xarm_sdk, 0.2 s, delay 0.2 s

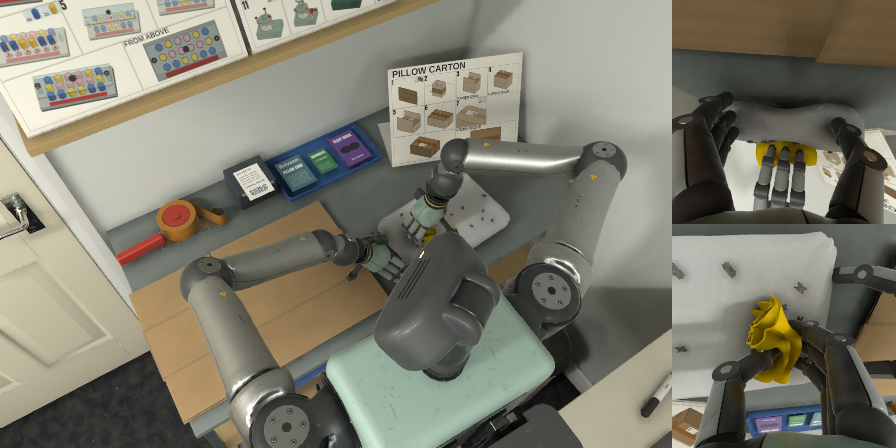R 459 -308 80, 7 11 -99, -15 98 10, 10, tips 0 -11 142, 23 10 146, 0 17 147, -23 10 145. L 448 -228 40, 2 -71 -71, 100 2 0, 110, tips 0 65 145, 23 -63 146, 0 -63 147, -23 -63 147. Camera -99 259 1258, 49 -27 -83, -48 -88 1
right.set_servo_cartesian([458.7, -307.9, 80.3, 174.3, 4.9, -171.7])
right.set_gripper_position(70)
right.move_thumb(0.0, -11.3, 142.2)
right.move_index(23.0, 10.1, 146.0)
right.move_middle(0.0, 16.9, 147.0)
right.move_ring(-23.0, 9.6, 145.0)
left.set_servo_cartesian([447.9, -227.9, 39.6, 179.9, 45.0, 91.2])
left.set_gripper_position(744)
left.move_thumb(0.0, 65.0, 144.7)
left.move_index(23.0, -63.0, 146.5)
left.move_middle(0.0, -63.1, 146.7)
left.move_ring(-23.0, -62.6, 146.7)

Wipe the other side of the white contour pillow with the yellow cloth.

right.set_servo_cartesian([451.8, -260.0, 78.4, 173.8, 4.7, -171.5])
right.set_gripper_position(1)
right.move_thumb(0.0, 7.1, 133.1)
right.move_index(23.0, -0.7, 141.3)
right.move_middle(0.0, 1.9, 141.0)
right.move_ring(-23.0, 0.6, 141.2)
left.set_servo_cartesian([448.1, -229.0, 39.8, 179.8, 45.1, 91.0])
left.set_gripper_position(737)
left.move_thumb(0.0, 64.5, 145.2)
left.move_index(23.0, -63.2, 146.4)
left.move_middle(0.0, -63.3, 145.9)
left.move_ring(-23.0, -62.1, 147.0)
